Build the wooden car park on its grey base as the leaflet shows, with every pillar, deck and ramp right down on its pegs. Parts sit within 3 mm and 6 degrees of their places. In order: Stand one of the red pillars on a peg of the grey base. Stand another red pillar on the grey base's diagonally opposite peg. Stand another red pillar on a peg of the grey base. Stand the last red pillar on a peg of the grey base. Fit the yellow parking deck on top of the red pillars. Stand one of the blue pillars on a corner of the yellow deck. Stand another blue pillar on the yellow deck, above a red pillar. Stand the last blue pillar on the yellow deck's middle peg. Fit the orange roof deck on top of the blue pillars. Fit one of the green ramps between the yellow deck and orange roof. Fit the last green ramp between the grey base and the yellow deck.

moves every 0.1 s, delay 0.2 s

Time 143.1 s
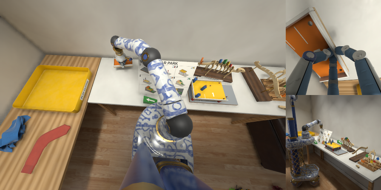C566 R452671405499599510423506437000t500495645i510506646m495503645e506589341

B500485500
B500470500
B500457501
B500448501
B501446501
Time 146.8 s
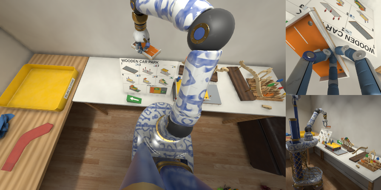C566 R498611381504600506401503516000t500495645i510506646m495502645e537538311

R550497475499516499500
R550497475499516499500
R551497475499516499500
R551497475499516499500
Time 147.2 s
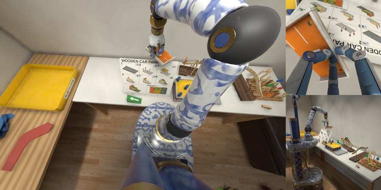C566 R519610370505600505408503539000t500495645i510506646m495502645e541530294

R550497475499516499500
R550497475500515499500
R550499475500515498500
R549504476499514498500
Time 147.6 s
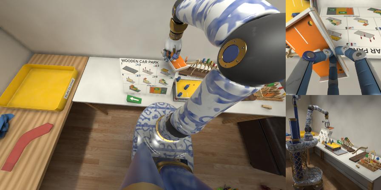C566 R540609359506600503419503559000t500495645i510506646m495502645e540526281

R546514478499513499500
R542525480500513499500
R531537484500512498500
R520546489500511498500
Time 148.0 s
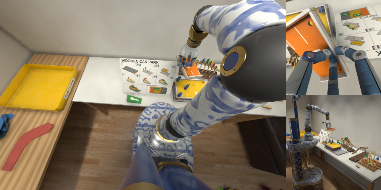C566 R559613349507600502433504574000t500495645i510506646m495502645e538524274

R509550495500510499500
R503548498500509499500
R500541499500506499500
R499533500500505499500
